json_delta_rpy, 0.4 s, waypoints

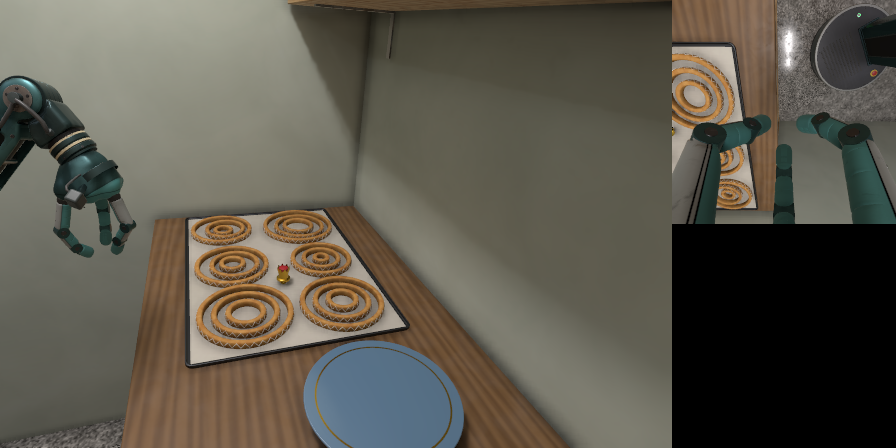R 440 -172 226, 1 0 -100, -51 86 0, 31, tips 0 -24 152, 21 12 152, -21 12 152. Base. Camera 237 -861 583, 69 58 -43, 67 -74 7

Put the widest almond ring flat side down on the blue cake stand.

{"arm": {"position": {"x": 5.8, "y": 0.2, "z": -2.4}, "rotation": {"roll": 0.0, "pitch": 0.3, "yaw": 0.0}, "grip": 0.22, "thumb": {"thumb_x": 0.0, "thumb_y": 0.3, "thumb_z": 0.2}, "index": {"index_x": 0.4, "index_y": -0.1, "index_z": 0.1}, "middle": {"middle_x": -0.4, "middle_y": -0.1, "middle_z": 0.1}}, "base": {"forward": 88.7, "left": -0.4, "turn_left": -0.5}}
